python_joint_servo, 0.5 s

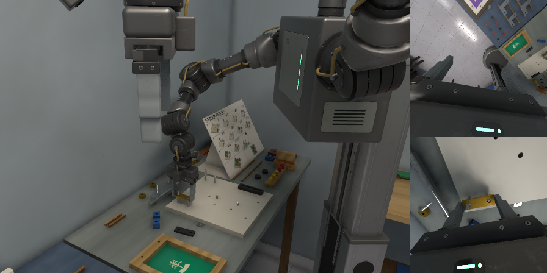R joints 67 27 -111 94 -59 -23 95, 430 -210 62, 0 -1 -100, -86 51 0, 70. L joints -15 139 16 104 -70 44 127, 428 477 587, 0 0 -100, 0 -100 0, 110. Torso joints 928. Base. Camera 381 856 703, -3 -93 -36, -100 2 2
right.servo_j([1.164, 0.475, -1.943, 1.639, -1.032, -0.398, 1.664])
right.gripper.move(0.070)
left.servo_j([-0.260, 2.431, 0.279, 1.820, -1.214, 0.765, 2.208])
left.gripper.move(0.110)
torso.move(0.928)
base.move(0.000, 0.000, 0.000)

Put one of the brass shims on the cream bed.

right.servo_j([1.157, 0.473, -1.943, 1.623, -1.020, -0.395, 1.647])
right.gripper.move(0.060)
